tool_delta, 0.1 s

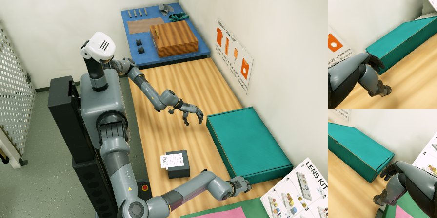R 254 1130 641, 3 97 23, 90 -13 41, 58, tips 16 10 124, 27 84 125, 6 84 125, -16 84 121. L 102 1132 1071, 19 97 -15, -98 18 -5, 56, tips 17 -10 124, 27 -83 125, 6 -83 125, -16 -83 121. Base. Camera 1214, -4 69 72, 100 6 0

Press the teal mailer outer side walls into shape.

R497506510500500500501t500500500i500499500r500500500 L454498502496504502501t500500500i500500500m500500500r500500500 B500500500
